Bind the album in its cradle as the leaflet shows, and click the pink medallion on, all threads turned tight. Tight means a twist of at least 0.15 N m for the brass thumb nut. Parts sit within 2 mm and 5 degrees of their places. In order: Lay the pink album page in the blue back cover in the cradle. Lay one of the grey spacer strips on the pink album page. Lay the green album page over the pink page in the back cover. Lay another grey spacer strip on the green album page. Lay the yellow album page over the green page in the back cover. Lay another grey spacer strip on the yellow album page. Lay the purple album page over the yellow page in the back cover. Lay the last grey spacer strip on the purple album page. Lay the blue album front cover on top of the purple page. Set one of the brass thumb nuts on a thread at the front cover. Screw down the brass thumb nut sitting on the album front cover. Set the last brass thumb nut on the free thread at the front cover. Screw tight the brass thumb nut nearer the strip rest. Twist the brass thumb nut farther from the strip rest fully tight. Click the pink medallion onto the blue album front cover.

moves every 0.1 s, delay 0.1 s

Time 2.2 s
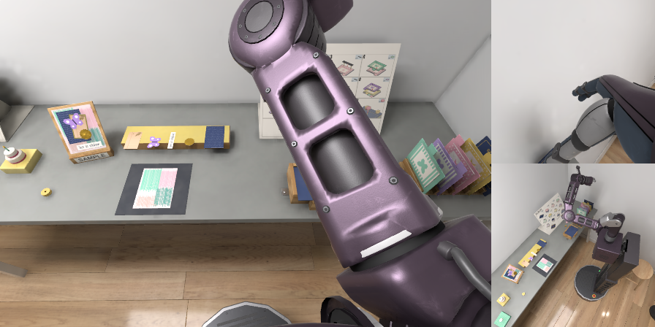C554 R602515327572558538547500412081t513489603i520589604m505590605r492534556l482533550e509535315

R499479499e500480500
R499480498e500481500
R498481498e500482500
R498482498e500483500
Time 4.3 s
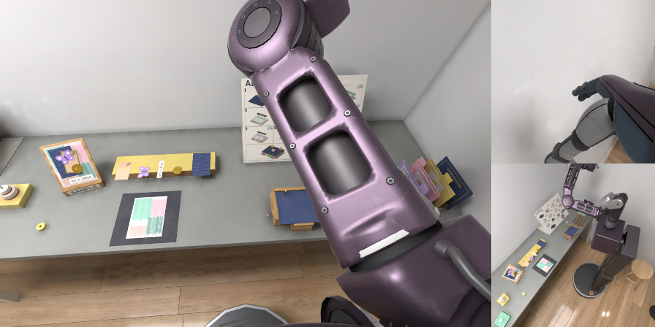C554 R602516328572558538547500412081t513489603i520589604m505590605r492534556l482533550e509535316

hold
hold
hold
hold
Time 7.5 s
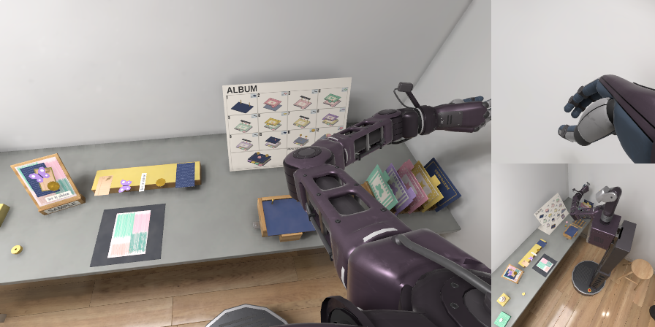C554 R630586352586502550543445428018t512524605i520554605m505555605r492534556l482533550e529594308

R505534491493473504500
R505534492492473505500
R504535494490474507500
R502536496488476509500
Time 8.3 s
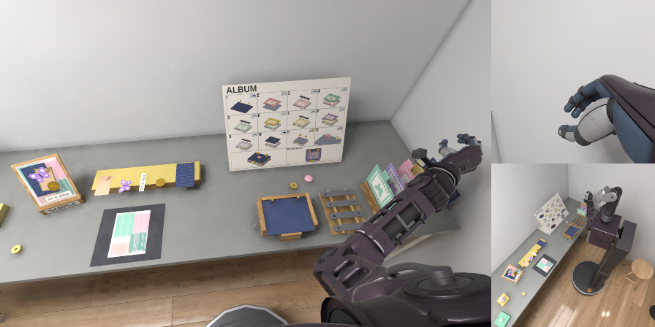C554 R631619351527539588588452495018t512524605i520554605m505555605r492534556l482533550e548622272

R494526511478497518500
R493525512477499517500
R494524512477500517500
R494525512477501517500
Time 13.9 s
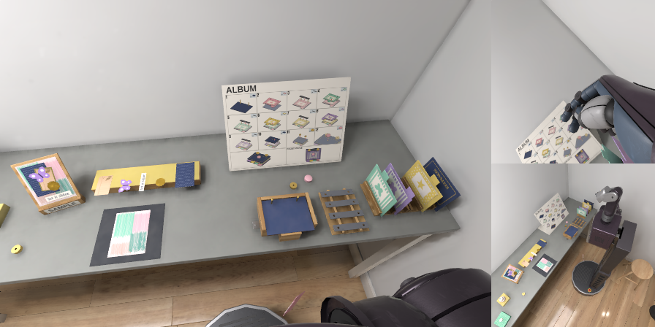C554 R626600316411493546546498589000t513557595i519538602m504531597r491536547l482535543e596599241

R473507516497498530500t501503499i499496498m500503502
R471510520494500529500t499496504i500500499m500506504
R470513524491501528500t498488507i500504501m500509505r500501498l500501499
R470515526489502527500t499485508i501505502m500509505r499500500l500500501
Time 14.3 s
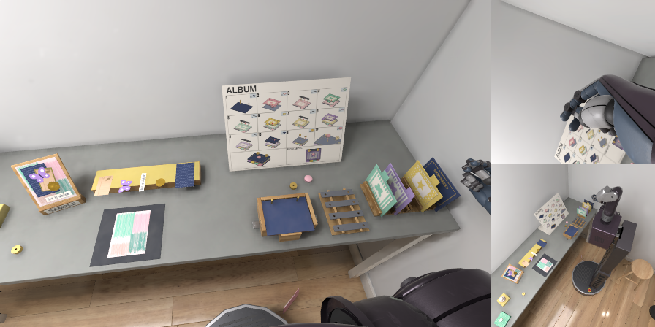C554 R615602323421459545540521589000t513555597i520539602m504534599r492537545l481536541e590605239

R470516528488503526500t498486506i501504501m500508504r500499502l501499502
R470518529487503525500r500499504l501498503
R469518529485503525500t498486505i501501500r500498505l501498504
R468518528484503524500m500505503r500499505l501498504
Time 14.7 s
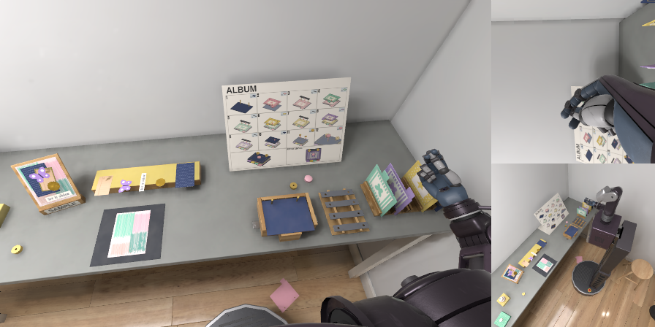C554 R604609335442441556530549582000t513553599i521542603m504537601r492536548l482535543e582612238

R467519525484504524500t498488505i501500500m499504502r500499503
R467520522484505524500r500500501l500500501
R466521519483505524500
R465521515482506523500
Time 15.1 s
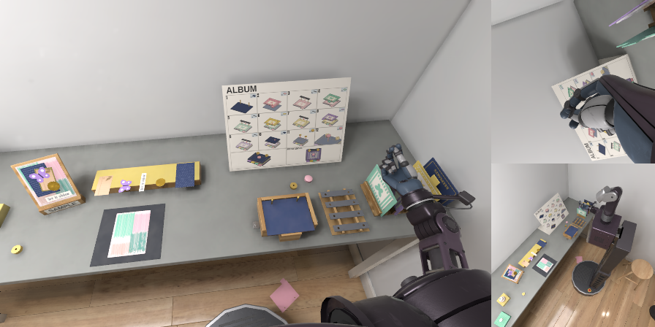C554 R592617346467440573512573567000t513548601i522541602m504538602r492535551l482533547e579615236

R463522510481508522500m500503501
R462523503481510520500
R461525493481512517500
R460527481480514514500
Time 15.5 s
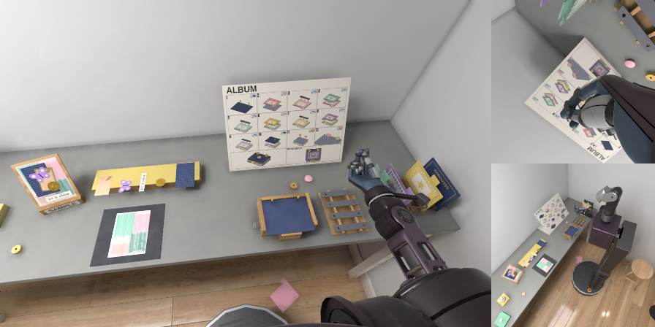C554 R577627350494454589493589545000t513548601i522541602m504538602r492535551l482534547e584610236

R461526469480514510500
R464525459481514504500m501503501
R468522454483514499500i501501501e484509482
R471521451484513496500t497493503e477512477
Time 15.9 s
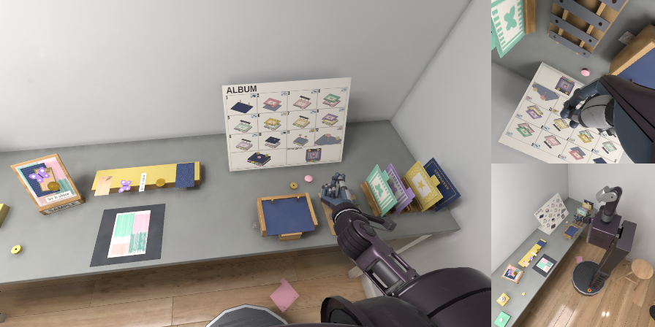C554 R561639333520483597490598519000t514548602i522542603m504539601r492535551l482534546e584610231

R474520450485512495500e471513474
R474520449485512495500t496492503i500501501m500503502e463515470
R474520451485512495500t496491503i500502501r500500501l501500501e456514468
R475520454486512495500m500504502e455510472
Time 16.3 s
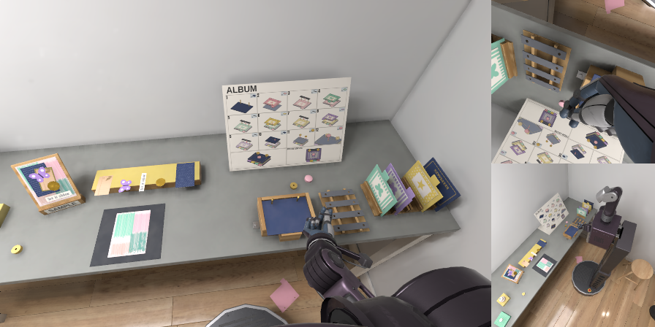C554 R551648312535502594498600498000t514547602i522542604m504538601r492535551l482534547e569615219

R479518466488509495500t496491503i501502500r500499502l500499502
R486516482493506497500i501501500
R493512495496503499500
Rm500504502
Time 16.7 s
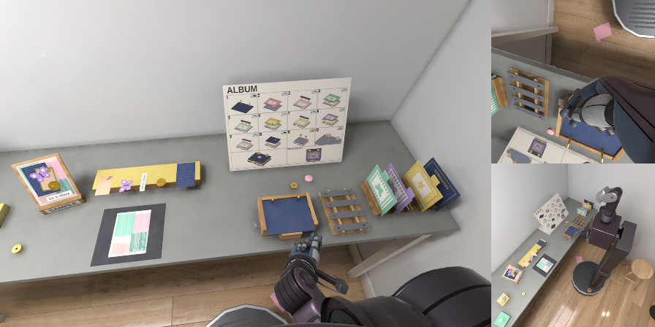C554 R545655303544511589501599487000t514547602i523542603m504538601r492534553l482533548e560617215

R499501501
hold
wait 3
R499501501
Rt496492502
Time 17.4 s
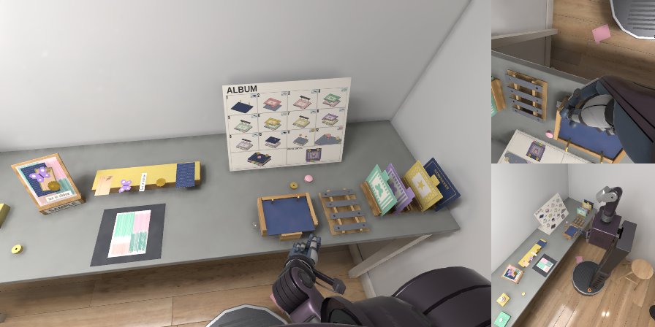C554 R545655303545512589501599486000t514547602i523542603m504538601r492534553l482533549e559618215

hold
R499500501
Rt496493502i501500500m500503502l501501499
Rr500501499 B499501500
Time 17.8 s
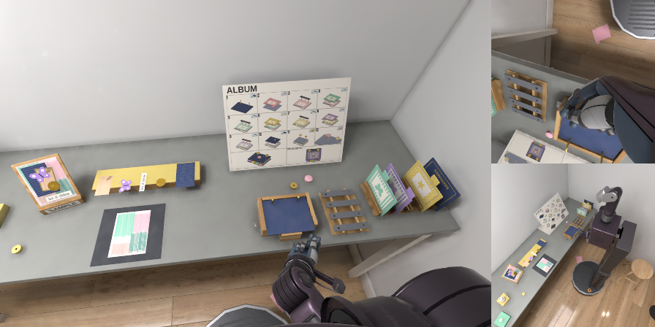C554 R545656303545512589501599486000t514547602i523542603m504538601r492534553l482533549e559618215

Rr500501498l501501498 B492507497
B480516492
Rl500500499 B468526487
Rr500500499 B461532485
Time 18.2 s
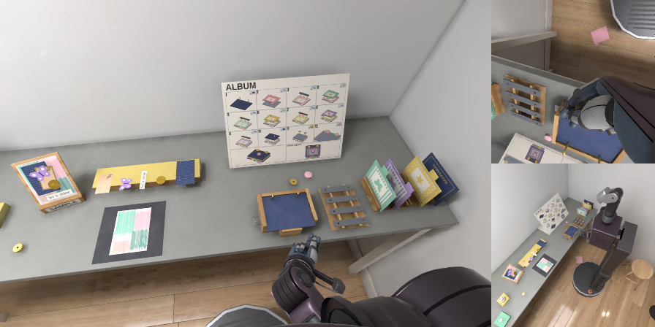C554 R544656302545513589501599485000t514547602i523542603m504538601r492535552l482534547e558618215

B461533485
Ri500501500 B467527487
B478518491
B491507496
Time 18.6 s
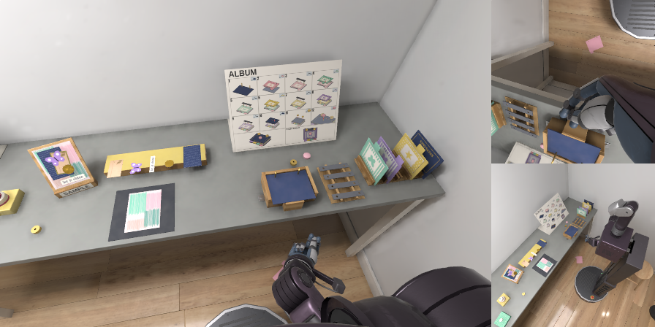C554 R545655304545511589501599487000t514547602i523542603m504538601r492535551l482534546e560618219

hold
hold
hold
hold
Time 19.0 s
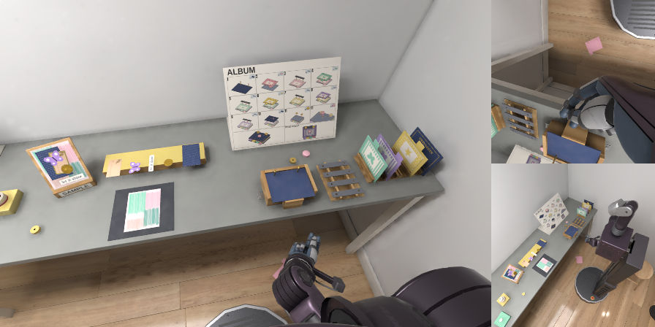C554 R545656303545512589501599486000t514547602i523542603m504538601r492535551l482534546e558618214

hold
hold
hold
R500500503
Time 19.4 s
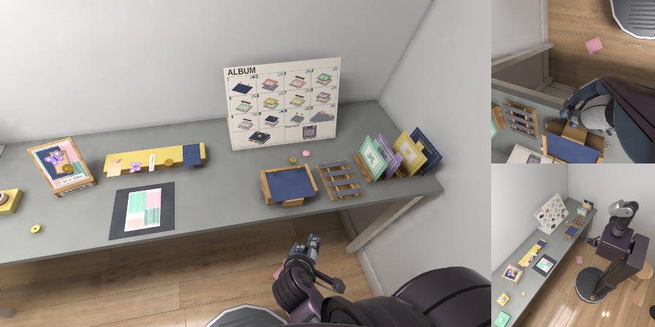C554 R545656303545512589501599486000t514547602i523542603m504538601r492535551l482534546e559618215

R502499508501498497500t496492503m500504502
R506498516501496493500t496487503i501504501m500508502r500500502l500500501
R513500530502493488500t496479504i501511502m500515503r500499504l500500502e502506516
R520504542503490484500t496481503i501508501m500512503r500499504e505507524
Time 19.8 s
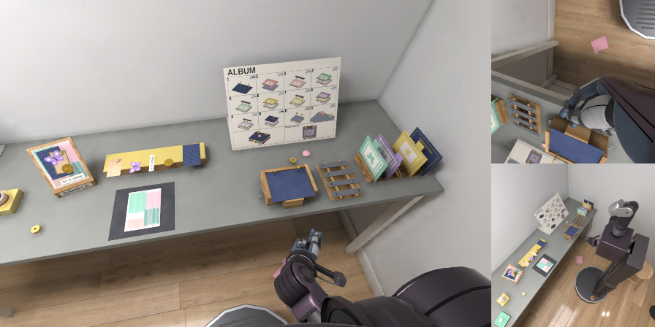C554 R547655308542508590508599487000t514546602i523543603m504539600r492534552l482534547e560619218

R523506550504488481500t496478503i501512501m500516503
R525506552504487479500t499491500i500503500m501506501l500500501
R524506549504485479500t500490500i499509501m501509501
R523505543503484479500t501496500i498503501m501504501
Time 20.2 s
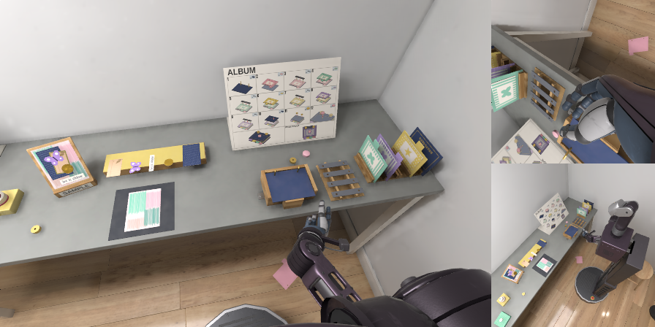C554 R557657328526493596536593497018t510524605i524554605m505555604r492534555l482534549e564621230

R520504534502482479500t501492500i499508500m500508501l500500501
R517502525501480479500t501496500i498504500m500503501
R515500516500479480500t501493500i498507500m500507500l501499501
R513499510500478481500t501497500i498503500m500503500e530482511
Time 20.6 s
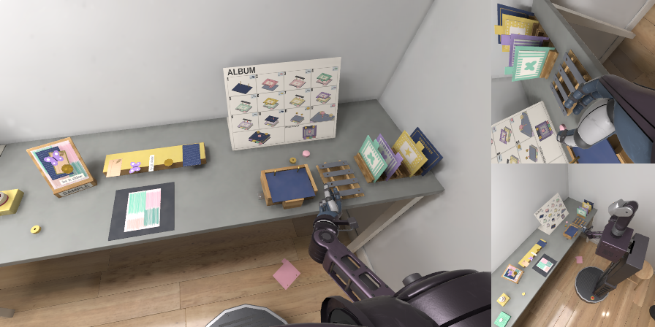C554 R564658341496487599561578513032t511517605i522561605m505562605r492534555l482533550e573619241

R510499505499478481500t501493500i499507500m500507500e530480509
R509498502499478482500t501497499i499503500m500503500
R508497499498478482500t501493499i499507500m500506500
R506496496498477483500t501496499i500503500
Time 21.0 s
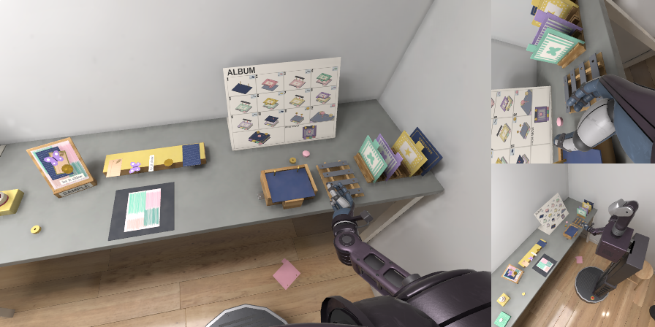C554 R568658343463494593573560533043t512511605i520567605m505568605r492533555l483533550e585611245

R505496494498477483500t500493500i500507500m500507500
R505495493498477483500t500495500
R504495492497477483500t500493500i500507500m500506500
R503494491497477483500m500504500
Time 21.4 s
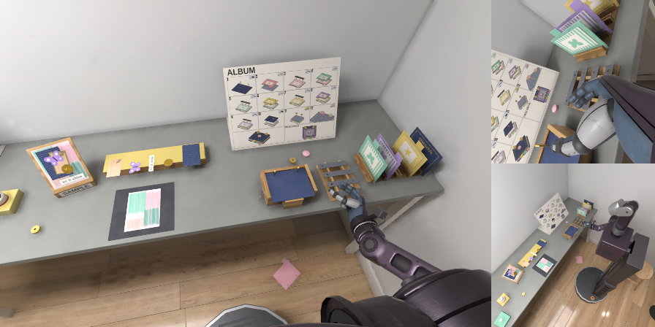C554 R569657340435510575571544556057t512505604i520574605m505574605r492533555l483533550e595601247

R502494489497477483500t500494500i500506500m500506500
R501493488497477483500t500495500m500505500
R500493487496477483500t500494500i500505500m500506500
R499493487496477483500t500495500i500505500m500505500
